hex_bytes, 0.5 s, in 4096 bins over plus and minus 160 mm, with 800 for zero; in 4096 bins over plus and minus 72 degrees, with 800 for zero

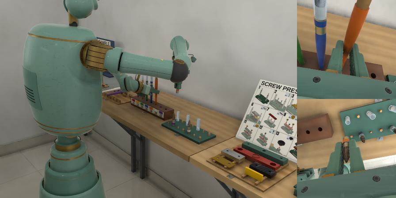R 153 446 1479, 0 100 0, 62 0 -78, 11. L 47 517 1612, 73 36 58, 62 0 -78, 13. Base. Camera 647, 0 33 94, 100 -1 0

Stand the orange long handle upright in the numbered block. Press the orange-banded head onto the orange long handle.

800800800800800800FED76B802839800800800FFF800800800
